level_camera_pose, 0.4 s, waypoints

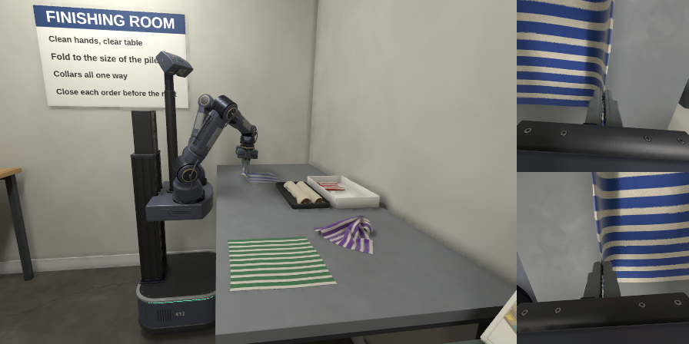R -63 342 1527, -6 100 -1, 99 6 15, 3. L -83 341 1663, -6 100 -1, -99 -6 -15, 3. Base. Camera 401, 0 22 97, 100 -1 0
R484585632494600499599506515003 L479585666494600499401494485003 B500500500

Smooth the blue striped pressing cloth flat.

R487583632492600499599508515005 L482583666492600499401492485005
